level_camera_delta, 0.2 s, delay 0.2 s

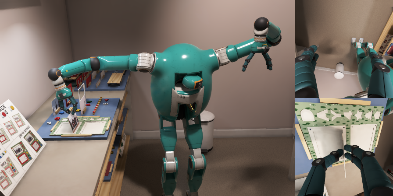R -457 630 1472, 28 96 -2, 96 -28 -2, 0, tips 0 -9 145, 12 8 146, -12 8 146. L 587 410 1490, 0 100 0, -99 0 -13, 126, tips 0 75 145, 12 -74 147, -12 -74 147. Base. Camera 745, -1 35 93, 100 3 0

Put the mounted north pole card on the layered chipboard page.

R500500500500500500528t500485500i500515500m500514500 L500500500 B500500500
